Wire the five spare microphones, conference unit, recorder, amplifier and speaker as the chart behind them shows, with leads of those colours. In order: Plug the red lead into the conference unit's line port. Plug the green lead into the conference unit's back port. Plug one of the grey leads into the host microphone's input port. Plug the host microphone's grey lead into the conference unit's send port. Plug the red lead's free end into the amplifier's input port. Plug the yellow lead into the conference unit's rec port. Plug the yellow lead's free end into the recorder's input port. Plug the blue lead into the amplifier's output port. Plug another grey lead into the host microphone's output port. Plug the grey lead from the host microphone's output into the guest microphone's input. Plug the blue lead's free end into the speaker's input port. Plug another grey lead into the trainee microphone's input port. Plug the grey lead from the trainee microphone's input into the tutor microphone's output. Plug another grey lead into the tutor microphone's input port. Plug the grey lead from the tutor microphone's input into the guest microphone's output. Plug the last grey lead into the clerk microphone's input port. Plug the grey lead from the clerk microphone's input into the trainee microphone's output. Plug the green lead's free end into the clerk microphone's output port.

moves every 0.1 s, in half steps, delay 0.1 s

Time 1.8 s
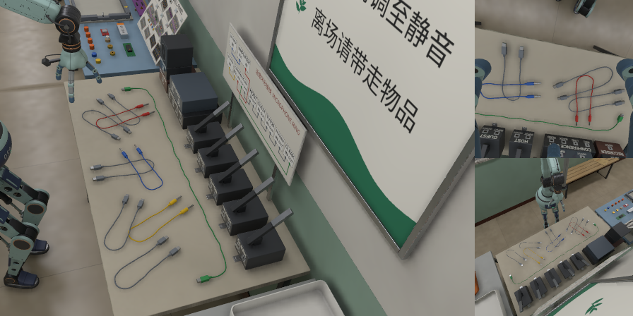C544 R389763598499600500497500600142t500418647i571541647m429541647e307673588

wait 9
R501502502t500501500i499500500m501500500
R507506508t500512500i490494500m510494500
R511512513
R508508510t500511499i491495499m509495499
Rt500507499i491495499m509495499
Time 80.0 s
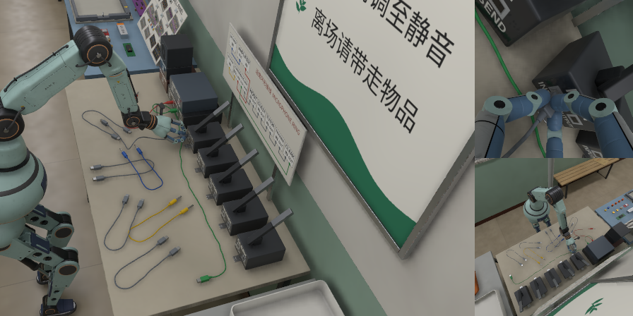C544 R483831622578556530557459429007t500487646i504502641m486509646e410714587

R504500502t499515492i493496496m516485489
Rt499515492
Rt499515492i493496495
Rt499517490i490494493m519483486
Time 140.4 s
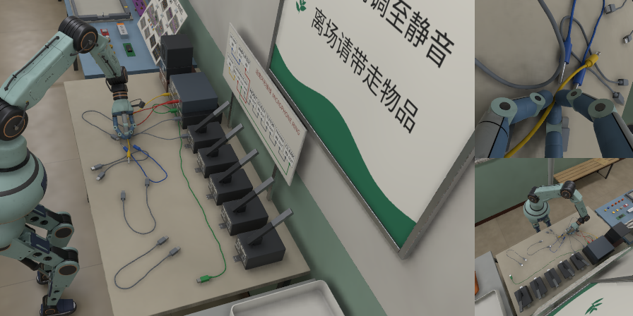C544 R426838619523567429428463441003t500490647i509506648m493504647e390724618

Rt500506499i493495498m506497499
Ri492495498m502499498
Rt500507497i492495496m508496496
Rt500512494i486492491m514492492
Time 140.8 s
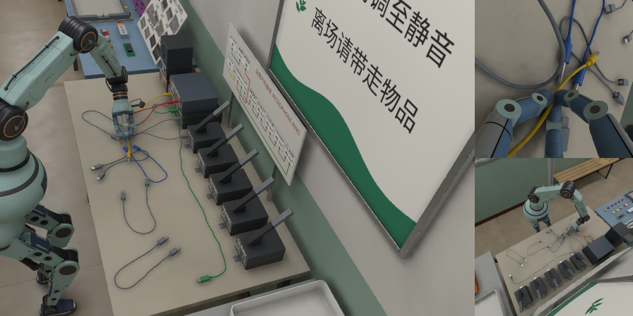C544 R426837619523567429428463441001t500491649i507505649m494504648e390724618

Rt500516491i482489487m518489488
Ri482489487m518489488
hold
hold
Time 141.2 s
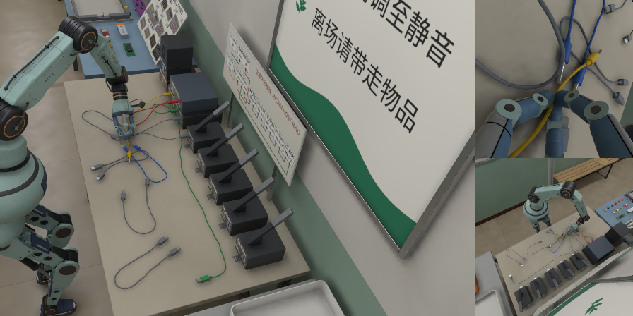C544 R426838619523567429428463441000t500492648i507505649m497503647e390724618

hold
hold
hold
hold
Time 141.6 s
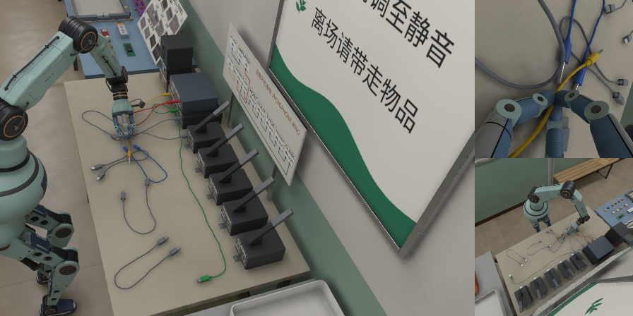C544 R426838619523567429428463441000t500492648i507505649m496503647e390724618

hold
hold
Rt500513493i483489489m514491490
Rt500506495i492494493m506496494
Rt500497498i502500497m495502498
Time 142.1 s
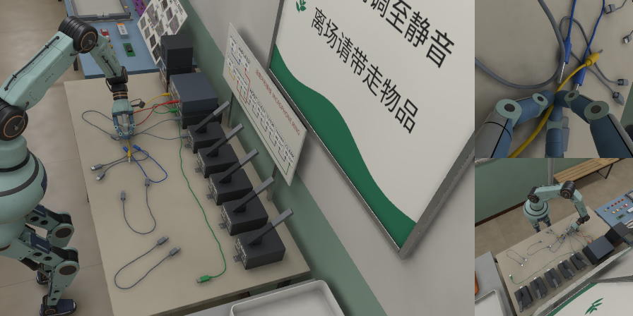C544 R426838619523567429428463441000t500492648i507505649m496503647e390724618

Rt500493499i506503498m490505499
Rt500493500i507503499m489505500
Rt500494500i507503500
Rt500498500i503501500m497501501
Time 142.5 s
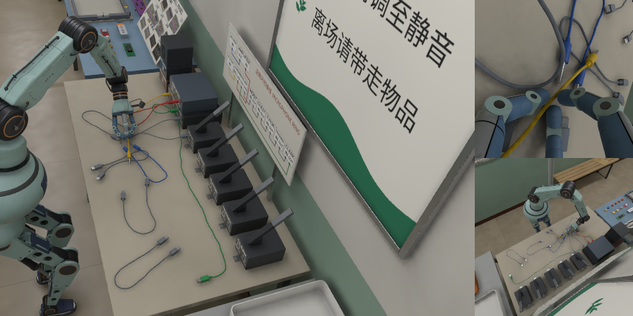C544 R426838619523567429428463441015t500484647i513508646m487508646e390724618

hold
R500502500t500501500
R500504502
R498506502i499500500
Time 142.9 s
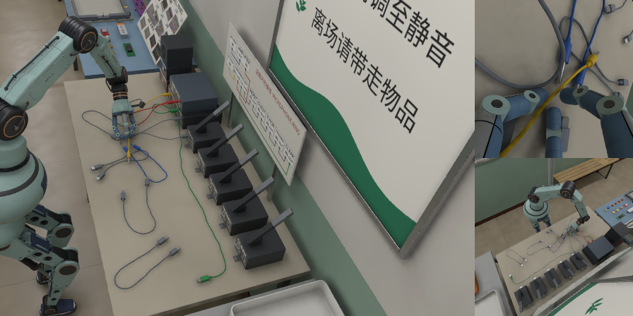C544 R426838619523567429428463441016t500485646i514508646m486508647e390725618

R496508502
R496510502
R498508502
Rt500502502i496498501m503497501
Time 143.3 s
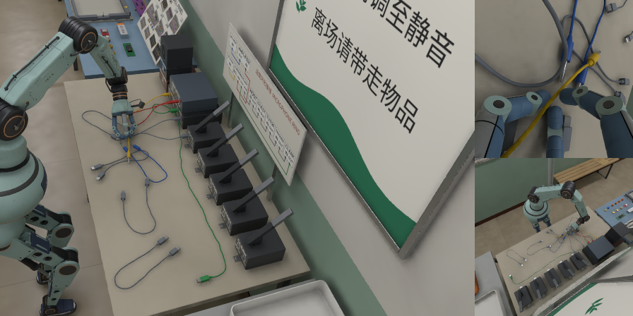C544 R425838619524566429428463441012t500488645i514508646m489508646e390725619

hold
Ri496497500
Rt500501500i494496497m504496498
Rt500505498i489493494m509493495
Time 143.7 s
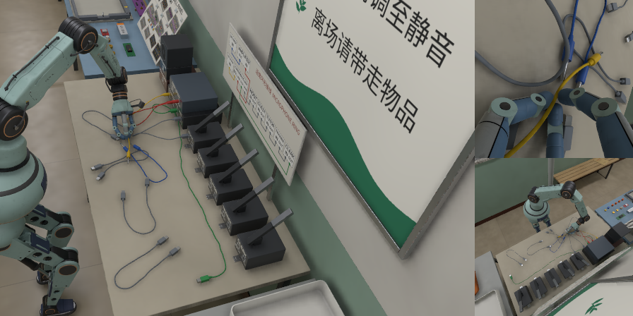C544 R425838619523567429428463441005t500492646i511507647m492506647e390725619

Rt500506497m509494494
Rt500503499i492495496m505496497
Rt500502499i495496497m503497498
Rt500501500i496497498m501498499
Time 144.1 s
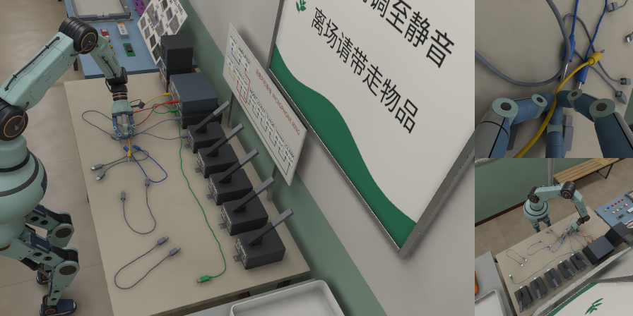C544 R425839619523567429428463441000t500493645i508506646m495504645e390725619

Rt500500501i497497498
Rt500499501i498498499m500499500
hold
Ri498498499m500499500
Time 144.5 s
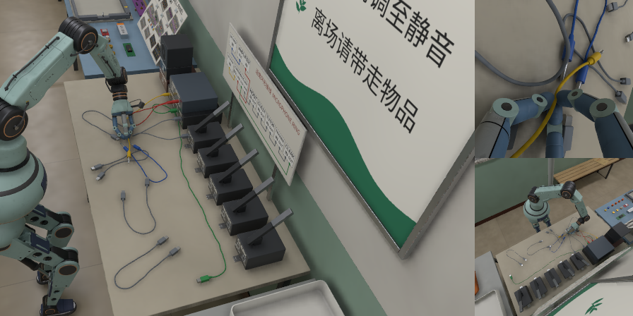C544 R425839619523567429428463441001t500493645i509506647m494505646e390725619

hold
Rt500501499i495496497m503497498
Rt500504498i491494495m507495496
Rt500506497i489492493m510493494
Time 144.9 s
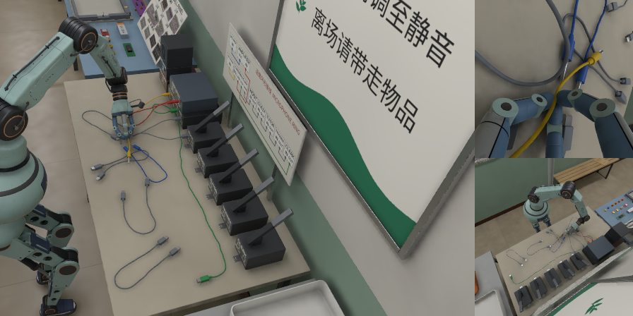C544 R425839619523567429428463441000t500493645i508506647m494505646e390725619

Ri489493493
R500500500t500506497
R500490500
R500474500t500505498i491494495m507495496
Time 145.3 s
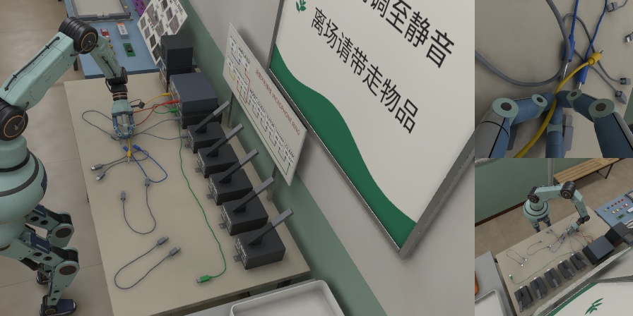C544 R425838619523567429428463441000t500493645i508505646m495504645e389725618

R500452500t500502500i495496497m503497498
R500432498i496497497m502498498
R498418498m503497498
R498414500i495496497
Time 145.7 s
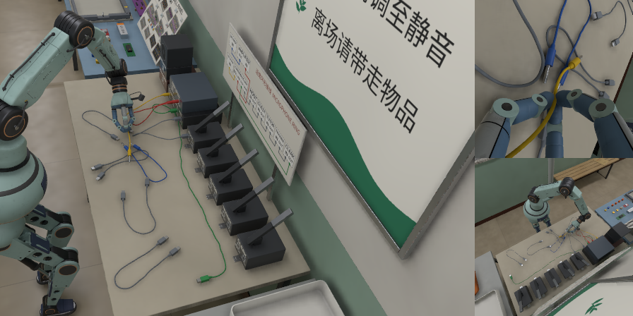C544 R425827619523567429428463441000t500493646i508506647m494504646e388718615

R500416500t500503498i493495496m505496497
R500426500t500504498i492495496m506496497
R500444500t500503498i494496496m505496497
R500464500t500502499i495497497m503497498
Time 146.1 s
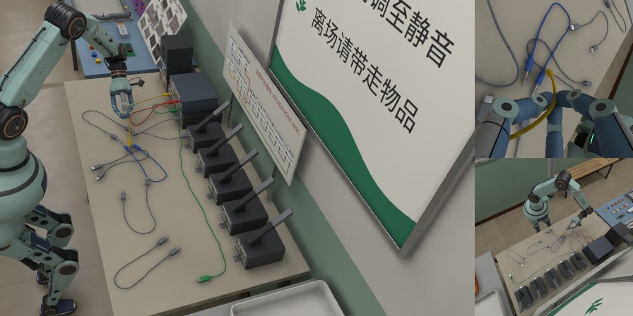C544 R425808619523567430428463441000t500493646i508505646m495504646e383706607

hold
R500496500
Rt500503499
hold
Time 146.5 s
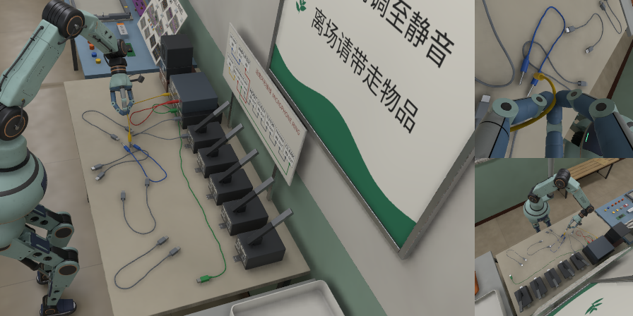C544 R425806619523567429428463441000t500492646i508505646m494504646e383705607

hold
hold
hold
hold
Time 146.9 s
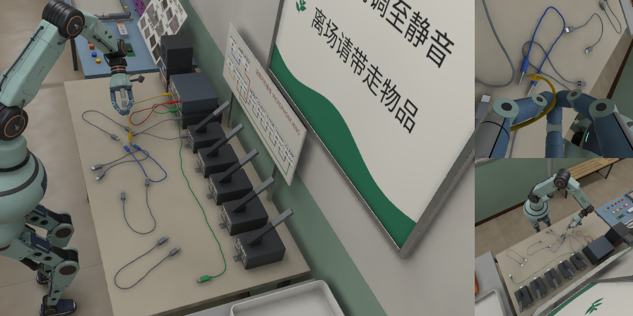C544 R425807619523567429428463441000t500492646i508505646m494504646e383705607

hold
hold
hold
hold
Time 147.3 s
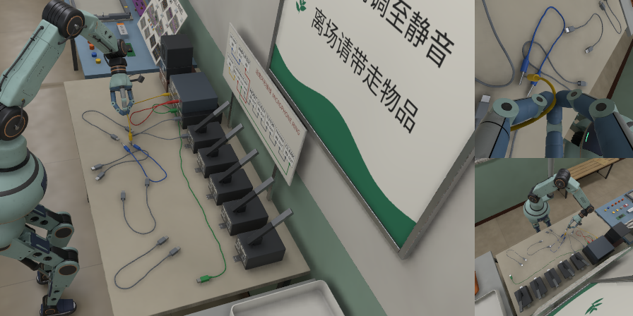C544 R425807619523567429428463441000t500492646i508505646m494504646e383705607

hold
R496490510
R490478526500498500500
R480474550502496500500
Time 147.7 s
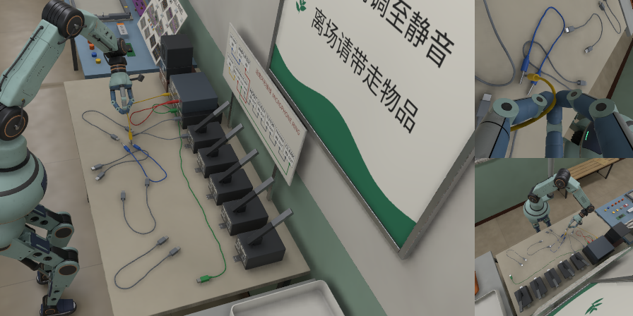C544 R424804622524567429428463441000t500492646i508505646m494504646e382704607

R472478568502494502500
R468488580504492502500
R466500582504492502500i494496497m504497497
R466508582506492502500i495496498m503497498
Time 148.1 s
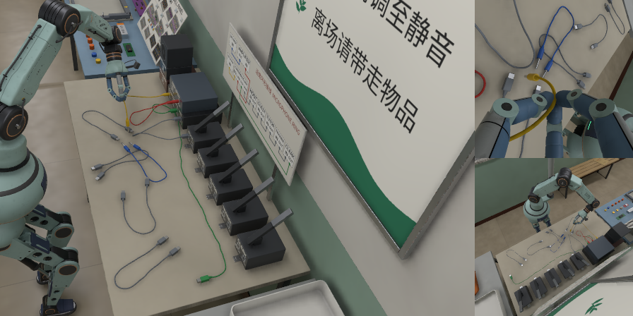C544 R419801636526569432432464437000t500492646i508505646m494504646e378706612

R468516580506490502500t500504498i494496497m505497497
R468528576508490504500i493495496m506496497
R468540572508492504500t500506497i491495495m507495496
R470550566508494502500i490494494m508495495
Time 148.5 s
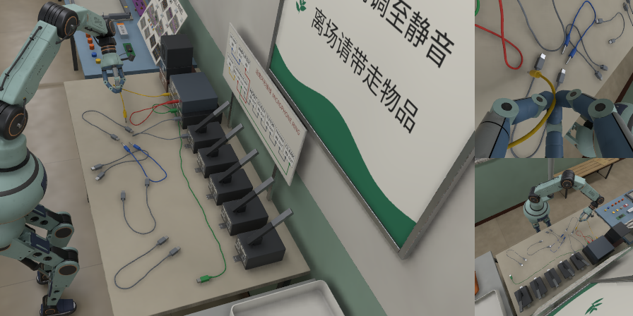C544 R411807656529573438437465430000t500492646i508505647m495504646e373717623

R472560560508494504500t500507496m509494494
R474566554508494504500t500508496i489493493
R474568552508494502500
R474568550506494502500
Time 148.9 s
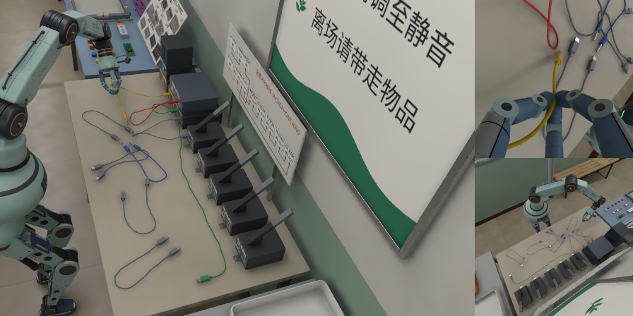C544 R405821668530576443441468426000t500493646i507504646m495504646e370729631

R474568550506494502500
R476564548504494502500
R478554542504494502500
R484542530
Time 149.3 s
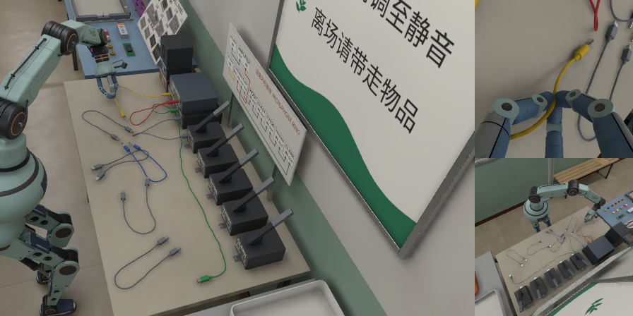C544 R400835679531578446445469423000t500493646i507504646m495504646e366744637

R492524518502498500500t500507496
R496512508t500501498i495497496m503498497
Rt500491500i506503499m493504500
Rt500485501i512507500m485508501
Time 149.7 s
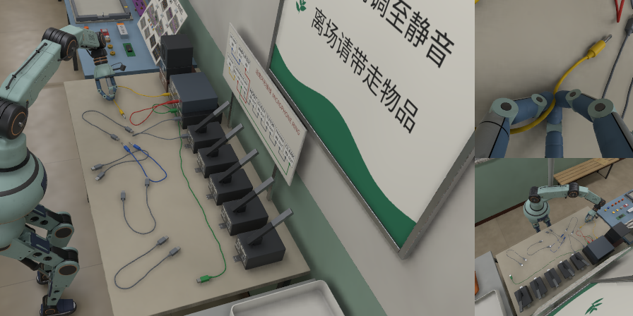C544 R399839681531578447445469422000t500492645i508504646m495504645e365749639

Rt500484502i513508501m485508502
Rt500486501
Rt500488502i505503501
Rt500490502m495502501
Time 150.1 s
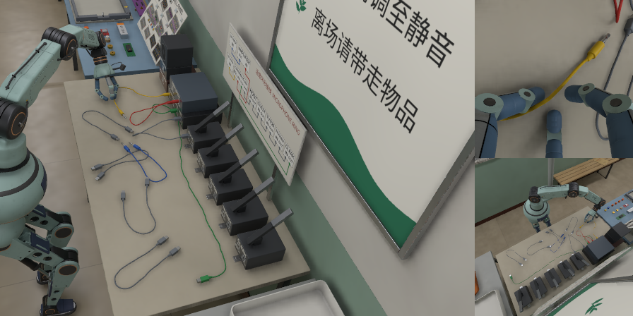C544 R399838681532579447445469422027t500479645i520512646m483511646e365748639

Rt500491502m495502501
R500502500t500491503m495502501
R500498500t500493502i499499499m498500500
R500482500t500501500i494497498m505497498
R502468496498500500500t500507498i490494496m511494496
